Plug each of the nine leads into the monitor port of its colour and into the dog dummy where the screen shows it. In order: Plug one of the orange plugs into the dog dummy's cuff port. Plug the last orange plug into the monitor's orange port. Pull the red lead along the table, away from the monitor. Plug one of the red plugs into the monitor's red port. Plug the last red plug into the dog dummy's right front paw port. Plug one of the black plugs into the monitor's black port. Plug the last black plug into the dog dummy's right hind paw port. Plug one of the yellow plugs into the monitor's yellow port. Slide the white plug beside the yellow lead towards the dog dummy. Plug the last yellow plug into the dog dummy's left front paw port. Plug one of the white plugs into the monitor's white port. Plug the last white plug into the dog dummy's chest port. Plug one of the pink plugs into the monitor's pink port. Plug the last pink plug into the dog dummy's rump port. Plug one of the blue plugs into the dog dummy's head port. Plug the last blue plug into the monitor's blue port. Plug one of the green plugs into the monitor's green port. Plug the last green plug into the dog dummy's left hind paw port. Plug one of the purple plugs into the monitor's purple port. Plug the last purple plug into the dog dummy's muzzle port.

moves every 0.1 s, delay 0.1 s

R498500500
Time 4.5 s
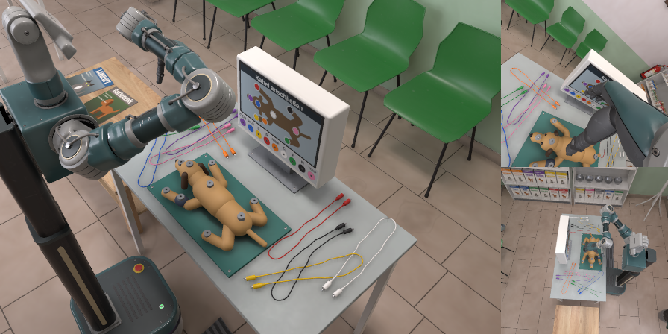C548 R448694516500600501581499558096t515488623i521606624m504606625r487607622l472604602e479652436

Rm500498500
Ri498500500m500481499r500489501l500498501
Ri496500500m500456485r500458494l502476507
Ri495500500m502445462r502437467l506446496
Rm502458456r503449447l507439468
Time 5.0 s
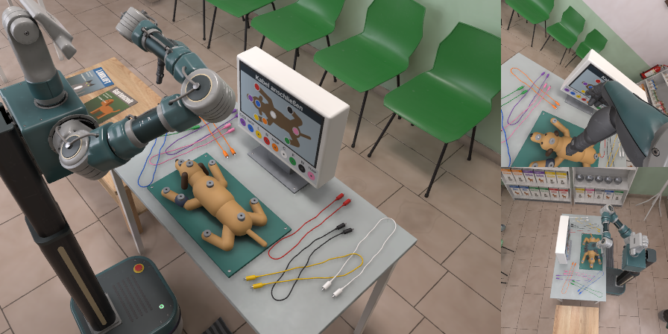C548 R448694516500600501581500558086t515488623i518605624m504573618r487578620l473590608e479652436

Ri498500500m502482468r502476456l505460455
Rr501496479l501489465
Rm500499494l500501483
Ri500499500m500500496r500501495
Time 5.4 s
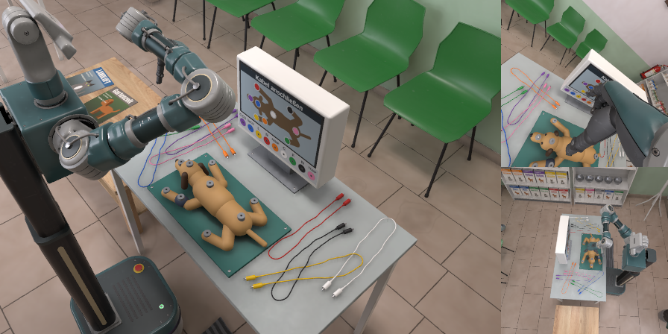C548 R448694516500600501581500558072t515488623i516605624m506544578r490540571l478539565e479652436

R501507502499501499500t500506501i500494501l501500496
R505519503498502498500t500511501i500489501
R509532505497504498500t500512501i499485498r500500499
R512542506497505498500t500511499i499486492
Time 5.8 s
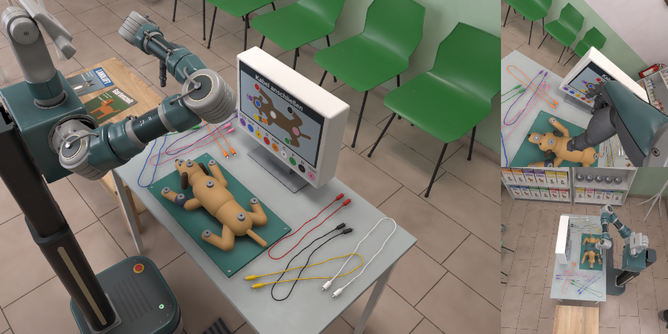C548 R450699517501600499582499557059t515496624i516596625m506544575r490540566l479539559e480654437

R514548506496505497500t500511494i500487485
R515550505496506497500t500513485i501489485e506520514
R515550506495506497500t501511484i502490491e504519516
R514549506495506497500t501508488i502490497e504521517
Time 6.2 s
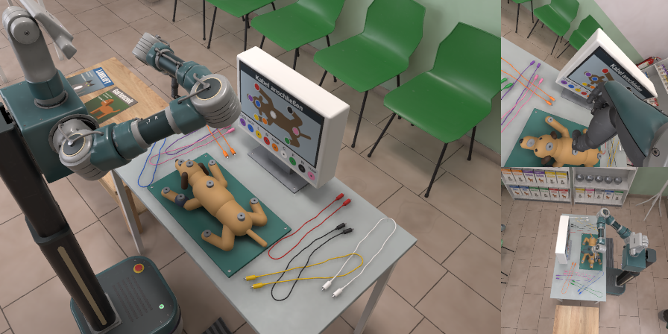C548 R458721520505600492587500549032t516514612i516576608m506544575r490540566l479539559e483663445

R514549506496506497500t501510494i501494499e504524517
R515549506496506497500t501510498i501495500e503525517
R515550506496506497500t500505500i500496500e502526517
R515550506495505498500t500501500e500527518
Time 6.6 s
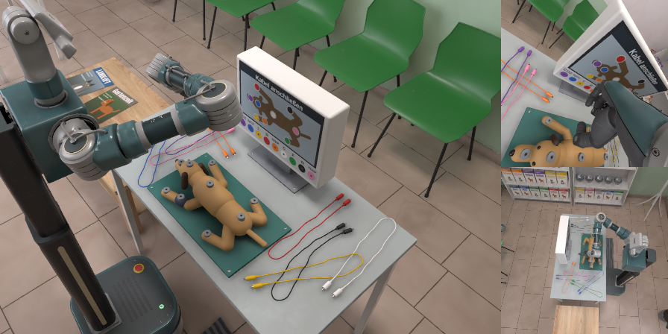C548 R464739522507599486591500542019t517523606i517569608m506544575r490540566l479539559e484671451

R515549506495505498500e500526516
R515549506496506498500t500503500
R515549506496506498500t500504500
R515549506495506498500t500504499i501495498m500500499r500500499
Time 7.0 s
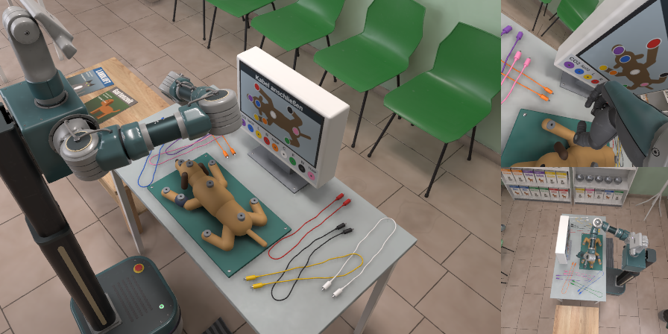C548 R471760524508597478594500534016t517525607i517567608m506544575r490540566l479539559e483682458

R515549506495506498500t500501500i500499500m500499500r500499500
R514550506496505498500t500503499i500496499m500500499r500500499e491530519
R513547506496505498500t500500501i499502501m500500501r500500501
R512541505496505498500i500502500e491533511
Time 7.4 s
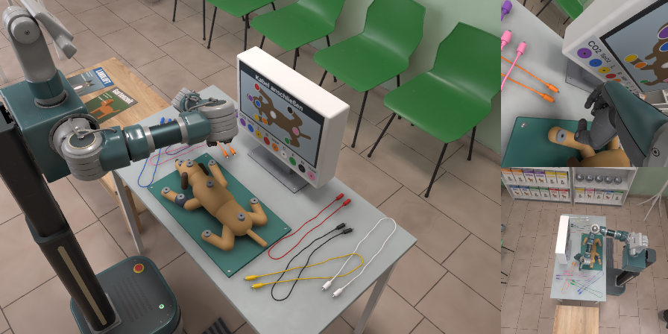C548 R478783527508595470597500526010t517529606i518564607m506543574r490540566l479539559e480698467

R509533504497504499500m500500501e492533507
R506525503499502499500e494525503
R503515501499501499500
R500507500
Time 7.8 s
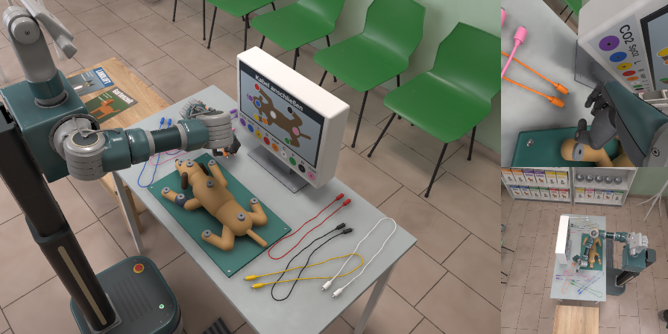C548 R481795527507594466598500522013t517527607i518567607m506543575r490540566l479539559e477708469

hold
hold
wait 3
R498498501
hold
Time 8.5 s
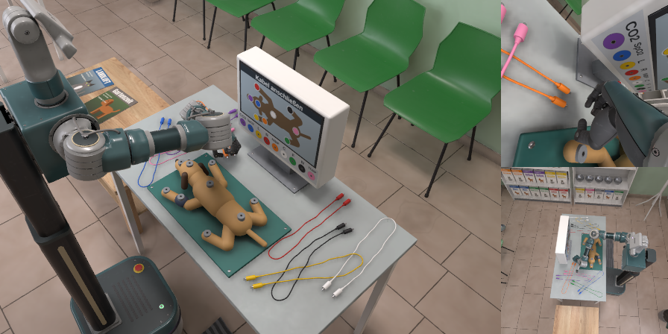C548 R481795528507594466598500521013t517527607i518567607m506543575r490540566l479539559e477709469

hold
hold
R497503506t500499499i499501500
R495507513
R492510519500501500500i500501500
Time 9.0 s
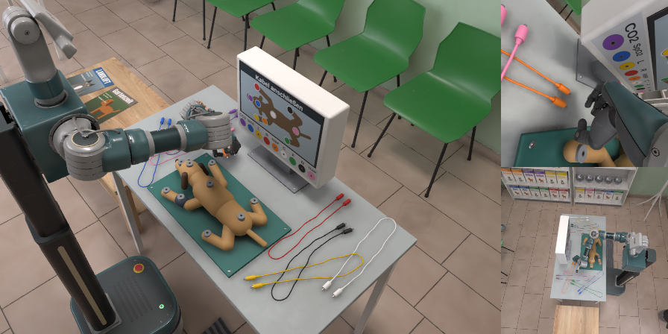C548 R481795529507594466598500521013t517527606i517567607m506543575r490540566l479539559e475710472

R492512519t500499500
R495512513
R498512505
R499509501
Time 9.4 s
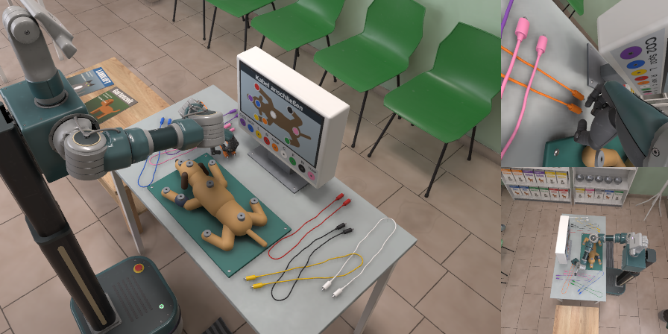C548 R479800536507594466598500520015t517526606i517568608m506543575r490540566l479539559e470715476

R498506500
R496503499
R492501498
R490501498e499499502
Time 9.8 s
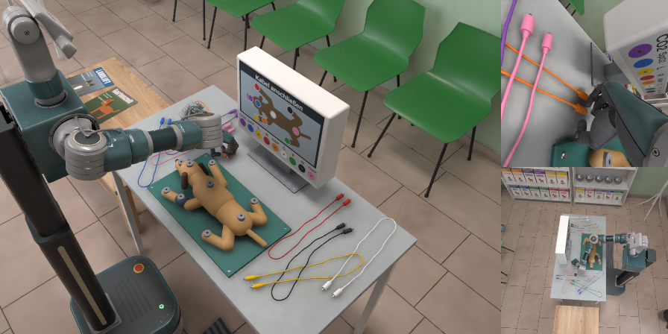C548 R478803536507594466598500520015t517526606i517568607m506543575r490540566l479539559e470716477

R491501498500500500500
R496502500
R500503500
R501505500
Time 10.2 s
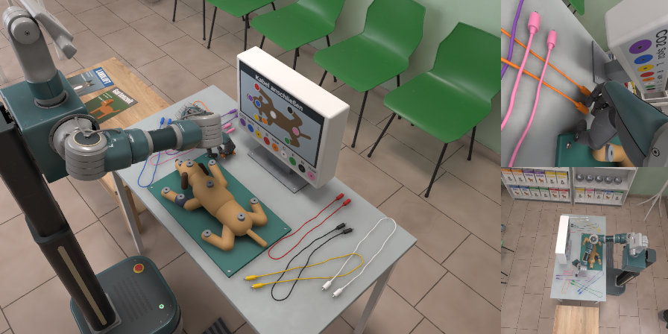C548 R476803535507594466598500520015t517526606i517568607m506543575r490540566l479539559e470716477

R500507500
hold
hold
Rt504500501
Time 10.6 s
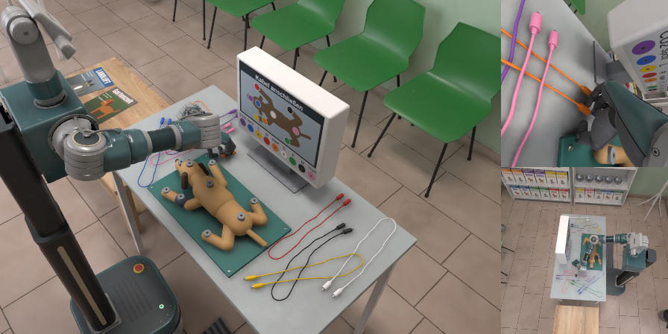C548 R476804536506594466598501520015t515526606i517568607m506543575r490540566l479539559e469716478

hold
hold
R499504498t505499501
R499502498t504501501i500498500
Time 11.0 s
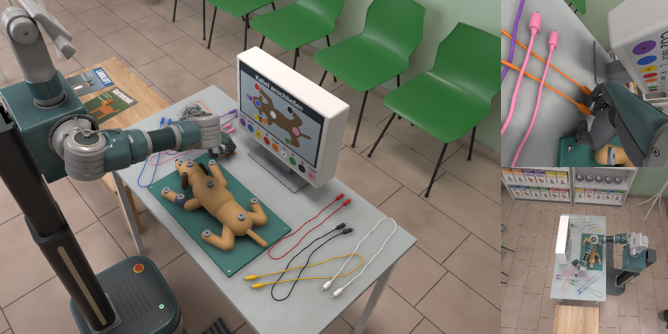C548 R476804536506594466598501520015t515526606i517568607m506543575r490540566l479539559e469716477

Rt502502500m500500499r500500499
R499501498t502507498i501494498m500500497r500500497l500500498
R499495497t502511496i502491496
R499486495t501500501i500501501m500500501r500500501l500500501
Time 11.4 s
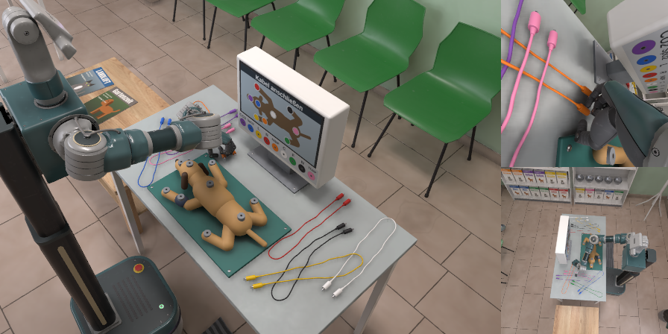C548 R476804535506594466598501520012t516528606i518566607m506543573r490540565l479539559e469716477

R500479491i499504502r500500502
R500478487e512484489
R501482486e511485489
R500487488t500499500
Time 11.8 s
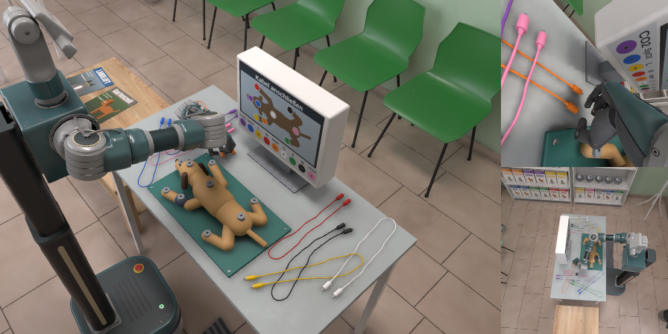C548 R477796531507594467598500521012t517528607i518566608m506543574r490540566l479539560e474710473

R500493493
hold
R499500500
hold
hold
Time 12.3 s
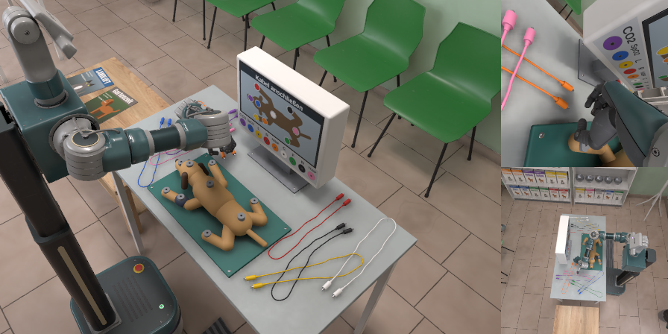C548 R477794529507594466598500520012t518528607i517566608m506543574r490540566l479539560e476709471

hold
R500500499
R502501499500499500500
R504502498
R504502498500499500500
R503501498
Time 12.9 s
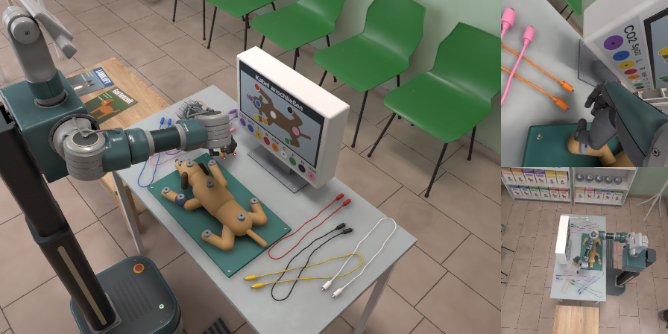C548 R479794528507594466598500521012t518528607i517566608m506543574r490540566l479539560e476709470

R501500499
R500500500
R499500500
hold
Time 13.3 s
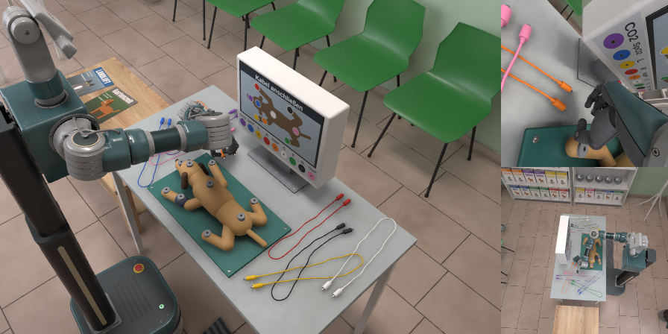C548 R480795528507594466598500522012t518528607i517566608m506543574r490540566l479539560e477709470

hold
R496504506t500499500
R494508512
R491513517
R491514518
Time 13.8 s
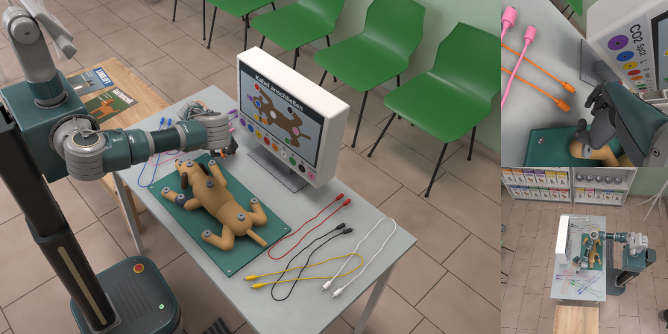C548 R479796530507594466598500522013t518527607i517566608m506543574r490540566l479539560e475711472

R493514513
R497513506
R499510501e495505505
R499506499
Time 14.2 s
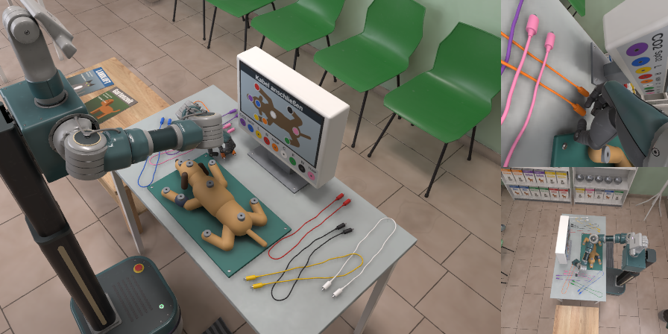C548 R476802535507594466598500522013t518527607i517566608m506543574r490540566l479539560e470716476

R498502499
hold
R498502499
R499503499
hold
R499504499
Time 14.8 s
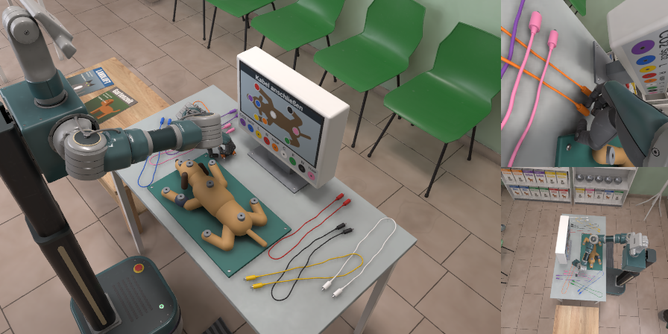C548 R476804535507594466598501522013t516527606i517566608m506543574r490540566l479539560e470716477

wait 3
R499502498
R499501498t502502500i500497500
Rt501505500i500495500
hold
Ri501495500
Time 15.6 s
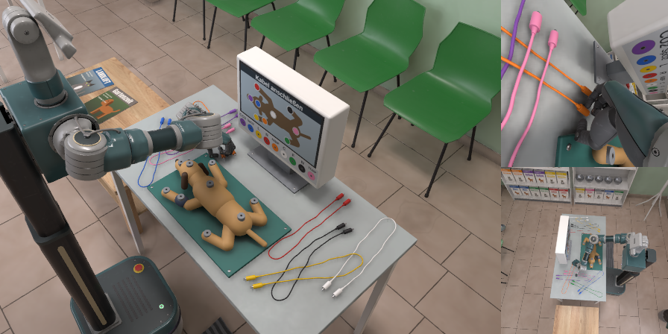C548 R476804535507594466598501522011t517528606i518564608m506543574r490540566l479539560e470716477

Ri501495500
Rt501502500i501495500
Rt500503500i500495500
Rt500504500i500495500
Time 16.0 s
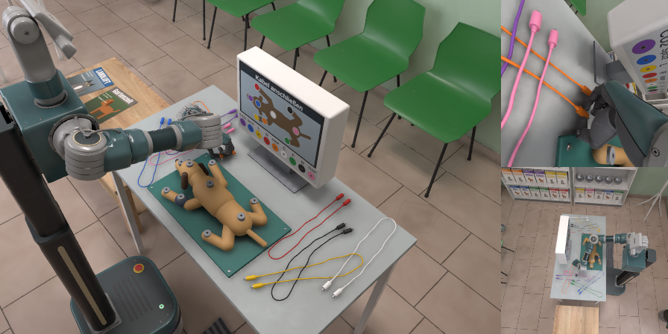C548 R476804535507594466598500522004t517532606i519558608m506543574r490540566l479539560e470716477

Rt501501499i500498499
Rt502507496i502493495m500500498r500501498l500500498
Rt502512493i503488491m500500497r500500497l501500497
R499500500m500500497
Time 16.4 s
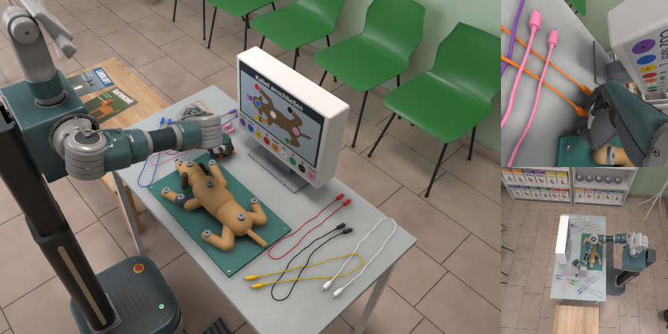C548 R476804535507594466598500522003t517533606i519557608m506543574r490540566l479539559e470716477

Rt502514492i503486491m500500497r500500497l501501497
Rm500500497r500500497
Rm500500497r500500497l500500498
Rm500500497r500500497l500500498
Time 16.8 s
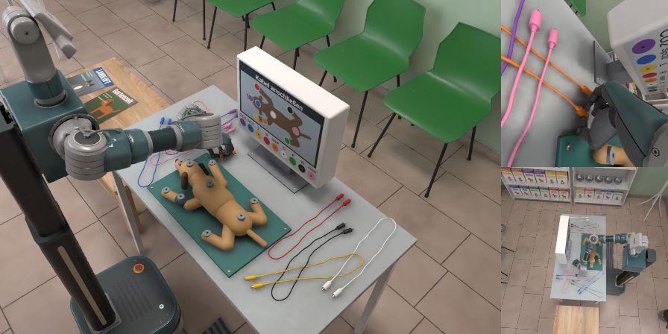C548 R476804535507594466598500522002t517533607i518557608m506543569r490540561l479540555e470716477

hold
Rm500500497r500501497l500501498
R499498500
R499496500m500500497l500501498
R500494500500496499500t501512493i503488492m500501498r499501498
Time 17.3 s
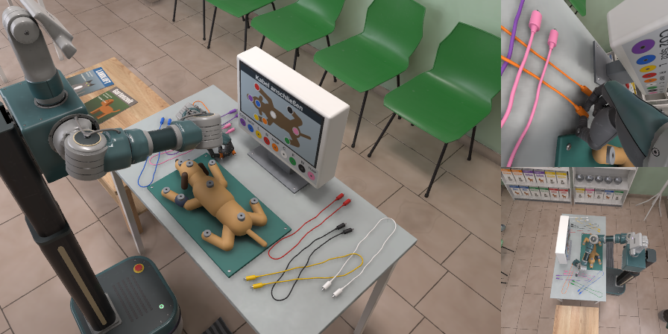C548 R476803535507594466598500522002t518533607i518557608m506543565r490541558l479541552e470716477

R500494499500491500500t500507495i502492495m500501498
R501495497500486500500t499505496i501494496l500501499e510495488
R502496496500482500500m500501499r500502499e512499482
R504497497500480500500t499505497e512496483
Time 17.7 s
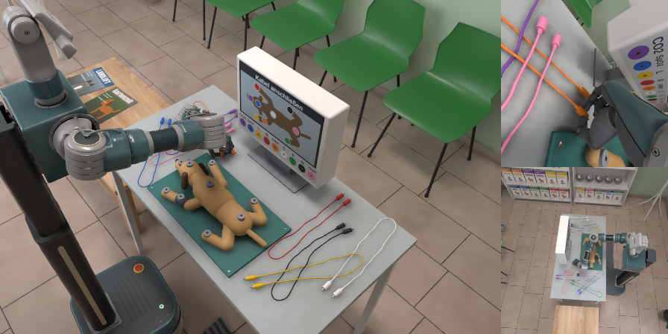C548 R477801534514594468592500539003t518533606i518558608m506545563r490542556l478542551e474714472

R504497497500481500500e511488487
R504498497500481500500e511486487
R504499496500481500500e510488487
R504500496500481500500
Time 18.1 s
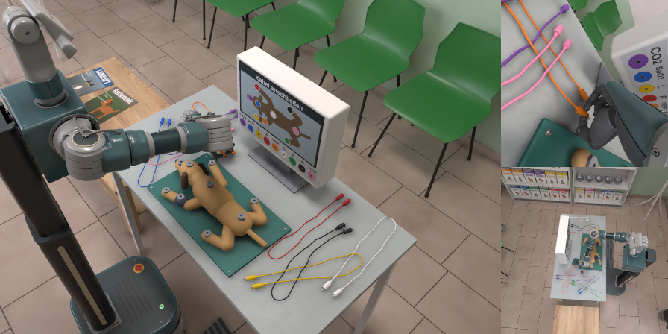C548 R480801533522594473577500563003t518533606i518558608m506545563r490543556l478542551e478709467

R504499496500481500500
R505500496500480501500
R505500496500480501500
R505500496500481500500e508490484
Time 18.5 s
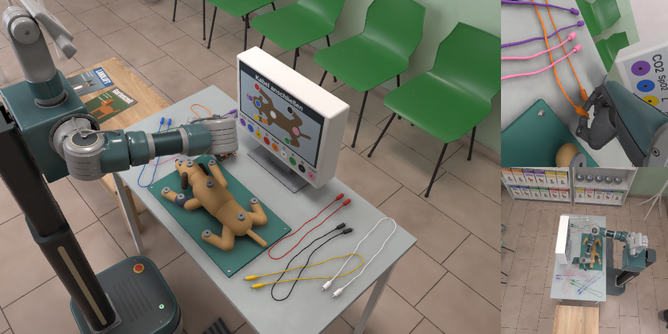C548 R483801532528594480557500582003t518533606i518558608m506545563r490543556l478542551e482705459

R504499496501481500500e507491485
R504500496500481500500e507490484
R505500496500481500500e506491485
R505500497500481500500e505491487
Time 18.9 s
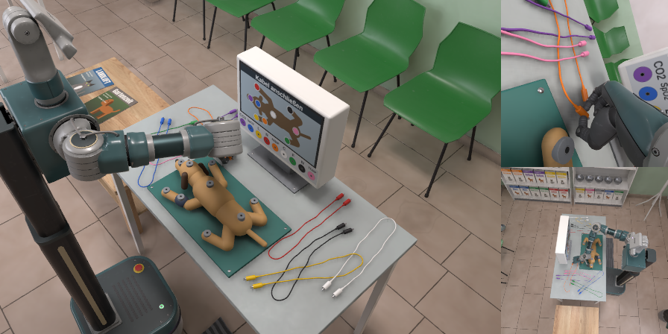C548 R485801531533594489532500595003t518533606i518558608m506545563r490543556l478542551e485701454

R505499497500481501500
R505499497500481501500
R506500496500481500500
R506499497501480500500
